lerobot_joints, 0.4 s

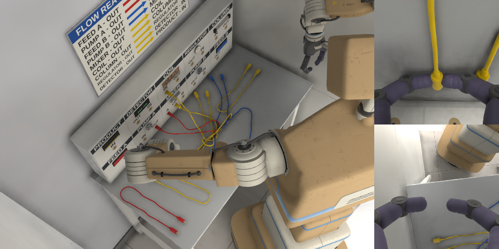R joints 109 0 -125 72 -72 37 43, 405 -148 231, -19 -9 -98, -42 91 0, 22, tips 0 -20 130, 0 19 130. L joints 62 64 -115 93 -26 -39 62, 345 524 -1, 34 32 -89, -68 73 0, 8, tips 0 13 129, 0 -11 129. Torso joints 661. Base. Camera -323 472 1390, 50 -8 -86, -31 -95 -9
{"right_j1.pos": 108.7, "right_j2.pos": 0.0, "right_j3.pos": -124.5, "right_j4.pos": 72.0, "right_j5.pos": -71.9, "right_j6.pos": 36.6, "right_j7.pos": 42.9, "right_grip.pos": 18, "right_thumb_x.pos": 0.0, "right_thumb_y.pos": -19.7, "right_thumb_z.pos": 129.9, "right_index_x.pos": 0.0, "right_index_y.pos": 19.3, "right_index_z.pos": 130.2, "left_j1.pos": 61.6, "left_j2.pos": 64.4, "left_j3.pos": -115.3, "left_j4.pos": 93.1, "left_j5.pos": -26.0, "left_j6.pos": -39.5, "left_j7.pos": 61.9, "left_grip.pos": 6, "left_thumb_x.pos": 0.0, "left_thumb_y.pos": 12.8, "left_thumb_z.pos": 128.6, "left_index_x.pos": 0.0, "left_index_y.pos": -11.4, "left_index_z.pos": 129.4, "t1.pos": 661.0, "forward.pos": 0.0, "left.pos": 0.0, "turn_left.pos": 0.0}

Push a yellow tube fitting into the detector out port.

{"right_j1.pos": 108.7, "right_j2.pos": 0.0, "right_j3.pos": -124.5, "right_j4.pos": 72.1, "right_j5.pos": -71.9, "right_j6.pos": 36.5, "right_j7.pos": 43.0, "right_grip.pos": 18, "right_thumb_x.pos": 0.0, "right_thumb_y.pos": -19.6, "right_thumb_z.pos": 129.8, "right_index_x.pos": 0.0, "right_index_y.pos": 19.9, "right_index_z.pos": 130.0, "left_j1.pos": 62.8, "left_j2.pos": 66.6, "left_j3.pos": -114.6, "left_j4.pos": 97.6, "left_j5.pos": -28.4, "left_j6.pos": -41.7, "left_j7.pos": 62.8, "left_grip.pos": 0, "left_thumb_x.pos": 0.0, "left_thumb_y.pos": 3.8, "left_thumb_z.pos": 123.6, "left_index_x.pos": 0.0, "left_index_y.pos": 3.6, "left_index_z.pos": 121.4, "t1.pos": 661.0, "forward.pos": 0.0, "left.pos": 0.0, "turn_left.pos": 0.0}
